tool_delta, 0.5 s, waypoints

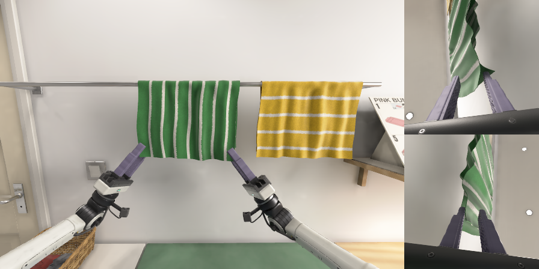R 101 140 511, -58 -74 34, 1 -42 -91, 27. L -207 125 513, 57 -74 35, -1 42 91, 47. Base. Head 0 8. Camera 1400, 0 14 99, 100 0 0

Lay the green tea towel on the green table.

R501490498501500501477 L501507499501500501458 B500500500 E500501
